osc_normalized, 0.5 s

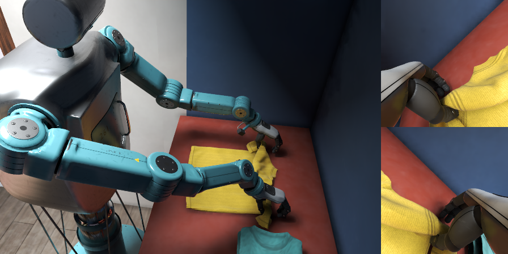R 636 11 28, 10 0 -99, 99 0 10, 38, tips 15 21 124, 21 73 126, 4 73 126. L 636 311 29, 11 0 -99, -99 0 -11, 36, tips 15 -22 124, 21 -72 125, 4 -72 126. Base. Camera 459 -643 886, -11 77 -63, 99 15 1

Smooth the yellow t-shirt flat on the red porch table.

[0.008, 0.001, 0.000, 0.000, 0.000, 0.000, -0.25, -0.001, -0.065, 0.000, 0.000, 0.061, 0.000, 0.000, 0.061, 0.000, 0.010, 0.002, -0.001, 0.000, 0.000, 0.000, -0.24, -0.001, 0.066, 0.000, 0.000, -0.064, 0.000, 0.000, -0.064, 0.000, 0.000, 0.000, 0.000]
